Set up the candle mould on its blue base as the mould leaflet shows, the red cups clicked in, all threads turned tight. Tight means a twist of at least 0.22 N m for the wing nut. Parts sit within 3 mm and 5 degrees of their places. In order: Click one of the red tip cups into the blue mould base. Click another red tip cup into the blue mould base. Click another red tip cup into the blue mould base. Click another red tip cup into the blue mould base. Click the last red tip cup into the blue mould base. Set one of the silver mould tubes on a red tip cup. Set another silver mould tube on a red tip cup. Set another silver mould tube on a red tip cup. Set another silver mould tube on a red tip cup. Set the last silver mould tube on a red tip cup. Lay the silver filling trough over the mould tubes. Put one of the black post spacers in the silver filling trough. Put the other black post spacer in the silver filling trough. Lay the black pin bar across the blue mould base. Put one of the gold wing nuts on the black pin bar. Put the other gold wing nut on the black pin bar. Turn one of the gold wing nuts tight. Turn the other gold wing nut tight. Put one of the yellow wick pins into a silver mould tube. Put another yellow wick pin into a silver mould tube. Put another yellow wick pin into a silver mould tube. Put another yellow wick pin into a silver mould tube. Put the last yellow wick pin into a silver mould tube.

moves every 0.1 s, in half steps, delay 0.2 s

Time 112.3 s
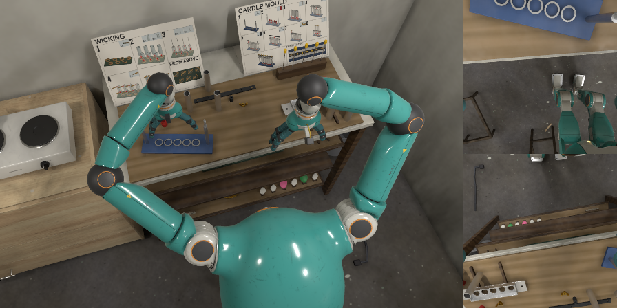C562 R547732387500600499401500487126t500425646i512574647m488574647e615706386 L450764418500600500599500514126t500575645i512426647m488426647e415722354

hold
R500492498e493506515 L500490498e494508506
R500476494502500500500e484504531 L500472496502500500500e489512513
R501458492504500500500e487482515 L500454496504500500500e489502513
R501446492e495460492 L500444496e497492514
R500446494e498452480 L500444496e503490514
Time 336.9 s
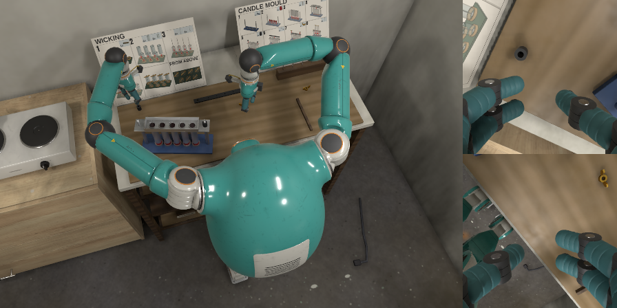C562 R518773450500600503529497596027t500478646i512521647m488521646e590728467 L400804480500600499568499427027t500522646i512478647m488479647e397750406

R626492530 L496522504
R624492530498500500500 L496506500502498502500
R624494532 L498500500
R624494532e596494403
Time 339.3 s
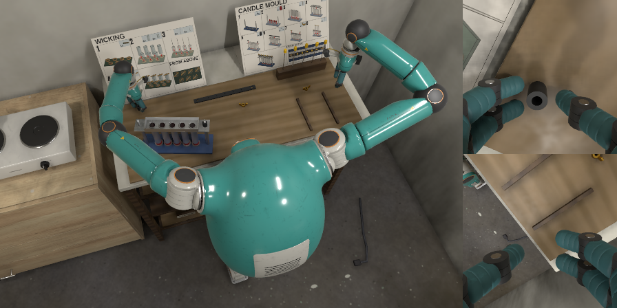C562 R599768470500600500529500596027t500478646i512521647m488521646e649726417 L399825486500600500569500427027t500522646i512478647m488479647e401760411

Li500506500m500505500
Lt500494500
Lt500494500i500506500m500505500
Lt500495500i500506500m500505500
Lt500494500i500506500m500505500
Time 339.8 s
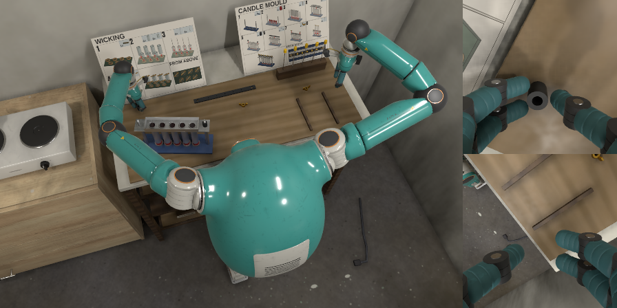C562 R599768470500600500529500596027t500478646i512521647m488521646e649726417 L399825486500600500569500427017t500517646i512484647m488483647e401760411

Lt500494500i500506500m500505500
Lt500499500i500502500m500501500
Lt500495498i500504498m500503499
Lt500491495i500507496m500506497
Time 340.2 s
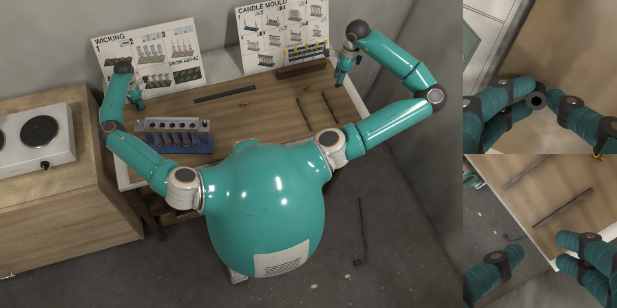C562 R599768470500600500529500596027t500478646i512521647m488521646e649726417 L399825486500600500569500427008t500513647i512488648m488487647e401760411

L500498500t500488494i500509495m500509496
L500484498500502500500i500509496
L502464494i500510497m500509497
L506434478500508500500
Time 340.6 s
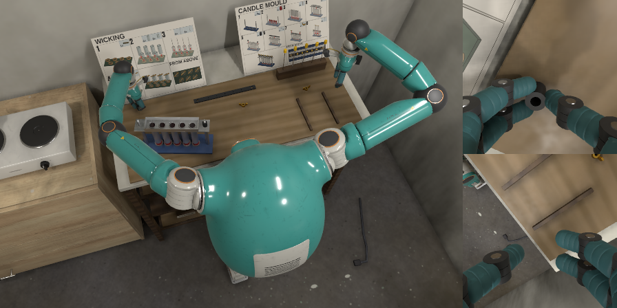C562 R599768470500600500529500596027t500478646i512521647m488521646e649726417 L399825486500600500568500427006t500511645i512489646m488488646e401760411

L509406459500514500500i500509497
L510394443500520500500
L513394433498522500500
L516396429498522500500
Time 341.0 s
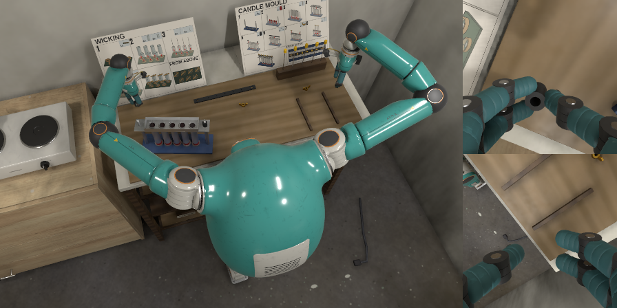C562 R599768470500600500529500596027t500478646i512521647m488521646e649726417 L400808480499600501563501422006t500511645i512489647m488488647e397753406

R500500500 L518396427498524498500
L518404419498526498500
L519412411498528500500
L519432407498532500500
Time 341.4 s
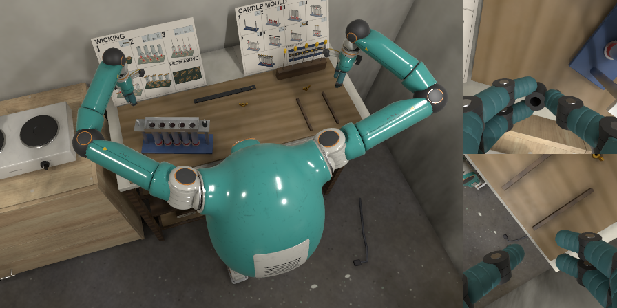C562 R599768470500600500529500596027t500478646i512521647m488521646e649726417 L404786464500600501548501412006t500511645i512489647m488488647e390742393

L519454409498532500500
L515482431498524500500
L509500457498514498500e495486460
L504506480498508498500
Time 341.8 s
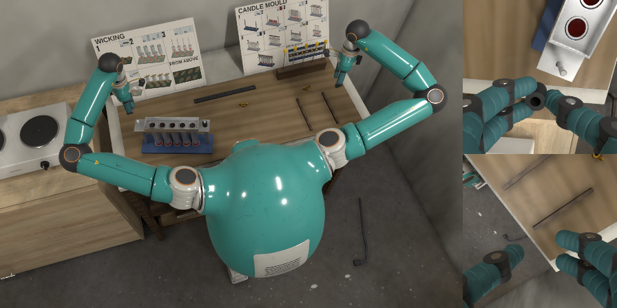C562 R599768470500600500529500596027t500478646i512521647m488521646e649726417 L408773445499600501527501404006t500511645i512489647m488488647e386735378

L502502494
hold
L500502500
hold
hold
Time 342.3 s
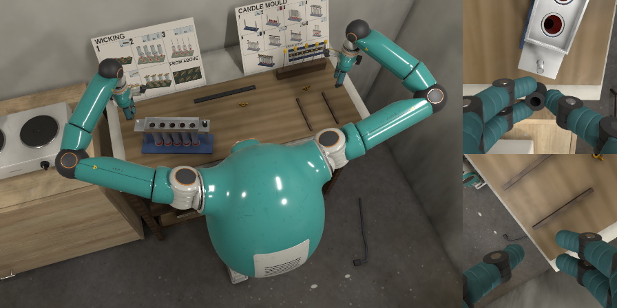C562 R599768470500600500529500596027t500478646i512521647m488521646e649726417 L409774441500600500522500403006t500511645i512489647m488488647e386733372

L510508499504500500500
L518516499510500501500
L516518499510500501500
L510516499506500498500
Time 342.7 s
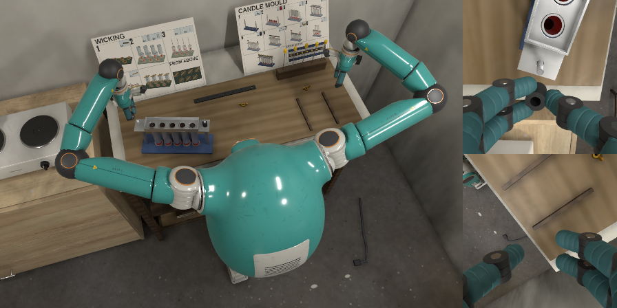C562 R599768470500600500529500596027t500478646i512521647m488521646e649726417 L410775441500600501522501403006t500511645i512489647m488488647e386733372

L504516500
L500514500
L500514500
L500512500
